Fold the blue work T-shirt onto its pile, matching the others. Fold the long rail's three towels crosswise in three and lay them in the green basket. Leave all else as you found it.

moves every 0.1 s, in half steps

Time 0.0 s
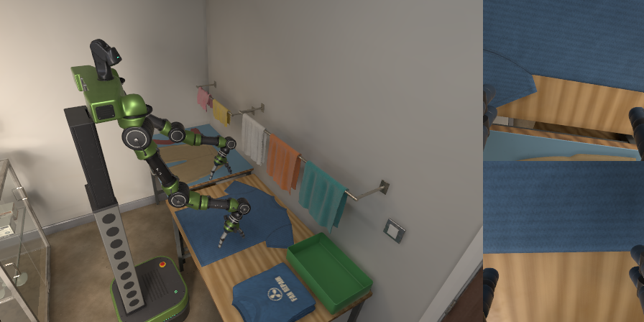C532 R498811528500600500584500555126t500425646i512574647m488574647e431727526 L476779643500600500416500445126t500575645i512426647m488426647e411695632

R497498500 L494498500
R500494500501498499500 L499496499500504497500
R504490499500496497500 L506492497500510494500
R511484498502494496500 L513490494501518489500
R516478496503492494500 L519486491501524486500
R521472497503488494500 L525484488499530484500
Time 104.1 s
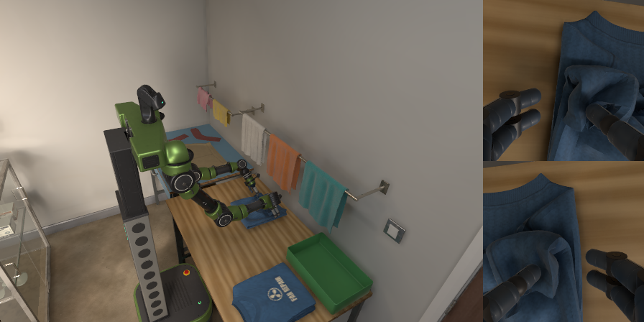C532 R564819599528593523550506414045t500468646i512530647m488530647e482762526 L536820649534593511546493412044t500531645i512470647m488470647e431762620

R458462481505500490500 L463462474506500489500
R455472484505500493500 L463472471
R460482485505500493500 L467482473503500494500
R472492490 L480490481
hold
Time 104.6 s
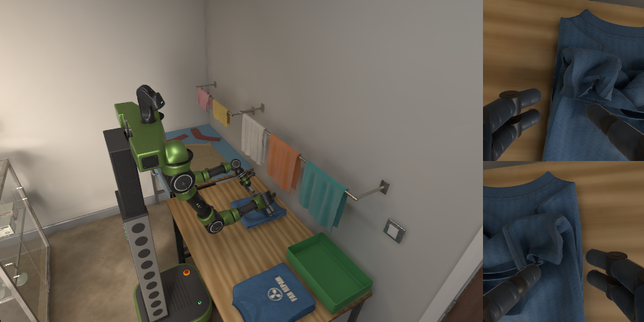C532 R556814596533591526551506414045t500468646i512530647m488530647e472768521 L530814644539591514546493412044t500531645i512470647m488470647e421768614

L496498496501500499500
hold
hold
hold
R487502498497500500500 L492502488501500501500
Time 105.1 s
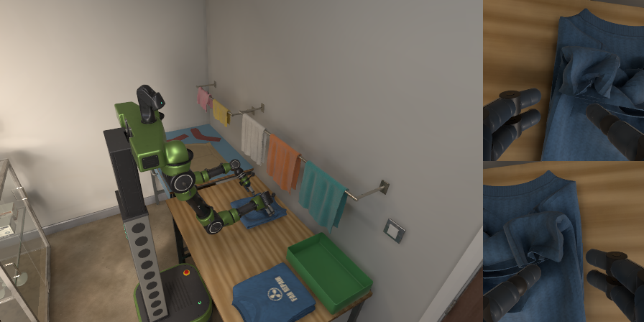C532 R556814595534590527551506414045t500468646i512530647m488530647e472768520 L529814643540591514546494412044t500531645i512470647m488470647e420768614

R475508496496502498500 L487508477503498503500
R462516497493502498500 L482516462507498505500
R455526498492504497500 L479526457508496506500
R464540503493504495500 L488540463508496503500
R484552509496502493500 L502550479509498498500
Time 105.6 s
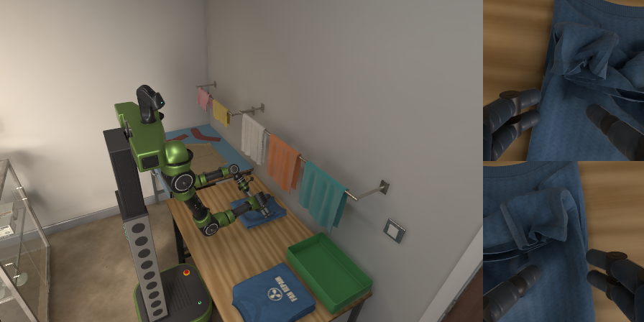C532 R549819595536591521549501413045t500468646i512530647m488530647e466770519 L526819636537591519548499412044t500531645i512470647m488470647e416770610

R516542521502502490500 L527544503507498493500
R545524532505500487500 L548526524508500488500
R563508537508500485500 L564508534508500488500
R568502539508500485500 L568502539506500486500
R569500537509500486500 L568500539508500485500
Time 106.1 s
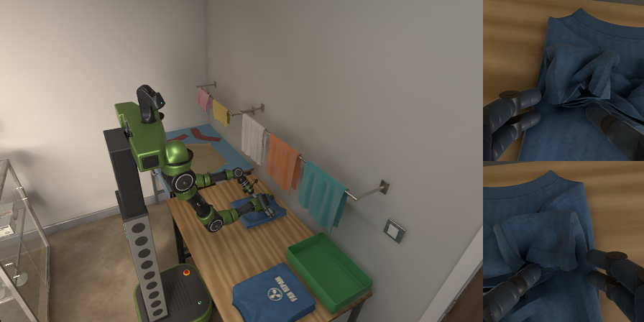C532 R559824602544586524549500413045t500468646i512530647m488530647e471767523 L538824642544586524548500412044t500531645i512470647m488470647e423767612

R568500539509500483500 L566500540509500483500
R568502539511500482500 L566502540511500482500
R568504539511500482500 L566502540512500481500
R569504537511500479500 L568506539511500479500
R566504537512500478500 L566504537512500478500
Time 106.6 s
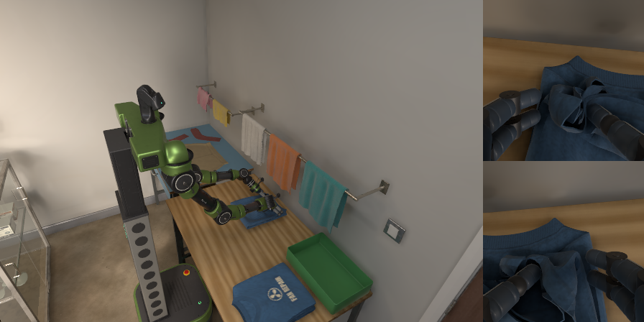C532 R575825611555578531549500413045t500468646i512530647m488530647e482760530 L553825650555578530548500412044t500531645i512470647m488470647e434760617

R558498531512500478500 L558498534512500478500
R546486523512500481500 L544486528512500481500
R524462508 L519462515
R500440494 L496440504
R476434479500500500500 L469434490500500500500
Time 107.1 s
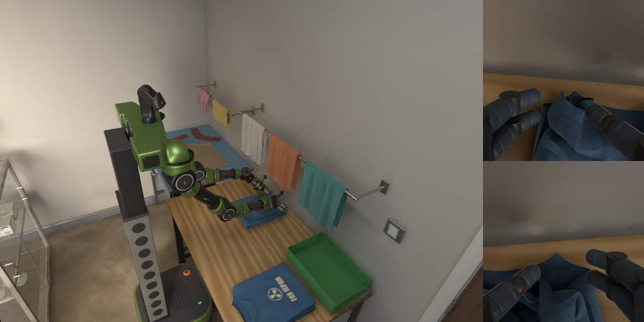C532 R582819614562570535549500413045t500468646i512530647m488530647e487757533 L559819654563570535548500412044t500531645i512470647m488470647e439757619

R458436468497500503500 L451436482497500503500
R448446461497502506500 L440446476497500506500
R444452459497502506500 L435452473497500506500
R441460459497500506500 L432460470497498506500
R437466457497500506500 L431466468497498506500
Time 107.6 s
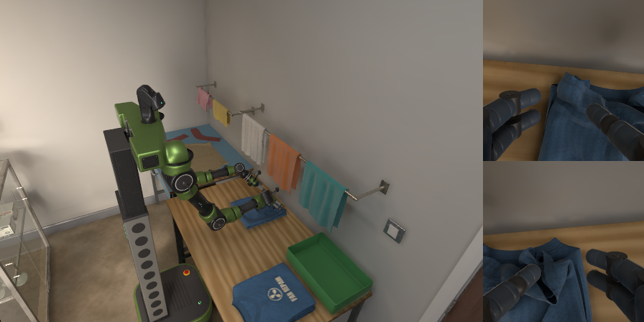C532 R571809606560573533549500413045t500468646i512530647m488530647e475765525 L547809649560573533548500412044t500531645i512470647m488470647e426766614

R436470456495500507500 L431470466495500507500
R433474456495500507500 L429474464495500507500
R433478456495500507500 L428478465495500507500
R433482456495500507500 L428482465497500506500
R435486459497500506500 L432486467497500506500
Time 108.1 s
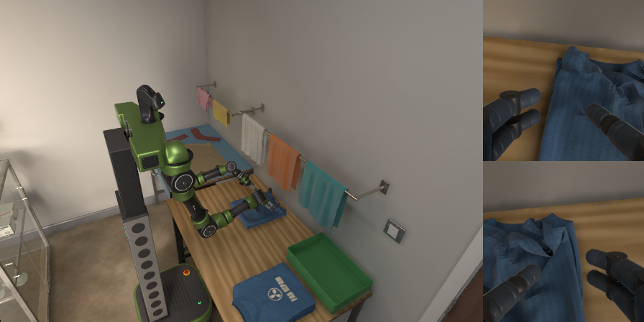C532 R557804597556577531549500413045t500468646i512530647m488530647e464771517 L532804642557576531548500412044t500531645i512470647m488470647e413771609

R439490463497500506500 L436488469497500506500
R449494468 L448492472497500506500
R460496474497500503500 L457496477
R475496485 L474498486
hold
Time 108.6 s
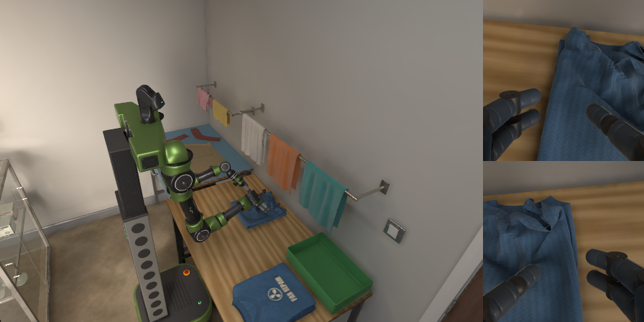C532 R548803591554579530549500413045t500468646i512530647m488530647e456774512 L522803637554578530548500412044t500531645i512470647m488470647e404774605

hold
R499500499 L497500500
hold
hold
hold
R500508508500500503500t500497500i500503500m500503500 L494498500501500501500t500503500i500497500m500497500
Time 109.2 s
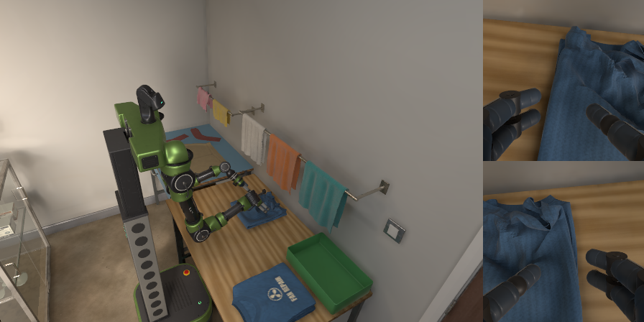C532 R548803591554579530549500413045t500468646i512530647m488530647e455774512 L522803637554579530548500412044t500531645i512470647m488470647e404774605

R502520520498500504500 L490498504
R504534534497500508500 L485496508503502500500
R508542544495500510500m500501500 L483496510504504502500i500499500
R510554553494500514500 L477494513504504502500
R514560560494500514500 L472492514506506503500
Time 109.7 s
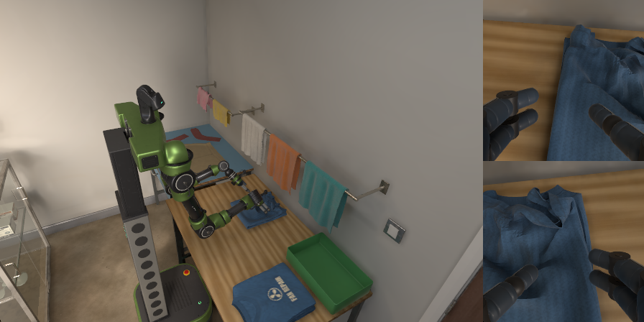C532 R549812600548583527549500413050t500466646i512533647m488533647e461772516 L519803640554578531547502412049t500534645i512467647m488467647e403774605

R518568562494500514500 L465490518508508503500
R524568559495500510500 L460488518510510505500
R537558556499500501500 L453488516514512506500
R551544553503500494500 L448488515514514506500
R566526551508500488500 L451488509515516505500
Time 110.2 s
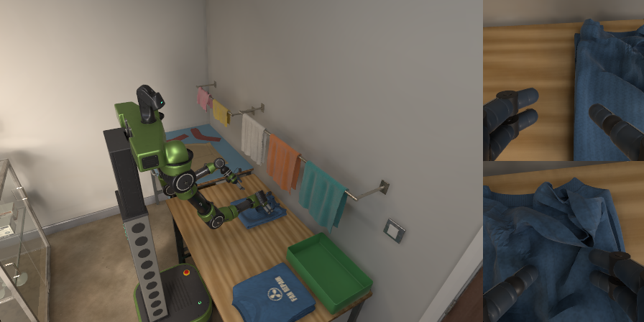C532 R557825612546585526548500413050t500466646i512533647m488533647e472766527 L510800643554578533539511409050t500534645i512467647m488467647e398775604

R574514549511500482500 L454490506515518505500
R580508546514500477500 L459490502515518505500
R581504545514500474500 L462494500517520506500
R575502540514500474500 L461498495520524507500
R564494531512500478500 L459502491521530508500
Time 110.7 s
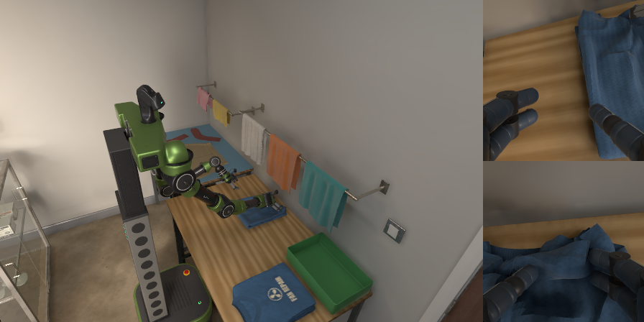C532 R574826622559574533549500413050t500466646i512533647m488533647e486755537 L502799644556576534524524406050t500534645i512467647m488467647e393775601

R538466509509500483500 L462508488520530507500
R509438486 L469510487517526506500
R479426462500500500500 L476512489514520506500
R462430446497500506500 L482510489513516505500
R449442435495500507500 L488510490508514503500
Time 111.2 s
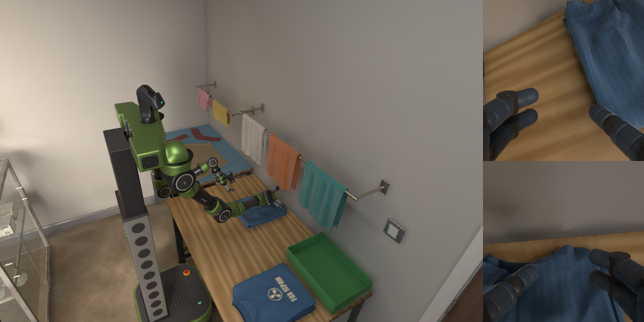C532 R574815618561571535549501413050t500466646i512533647m488533647e482760533 L496802642559574533507536407050t500534645i512467647m488467647e389775599

R444452432495502507500 L492508491508512503500
R440458431497502506500 L493508493506510503500
R441464432496498504500 L493506493506510503500
R446478446489490494500 L493508493508510503500
R452494462482480484500 L492508491508512503500
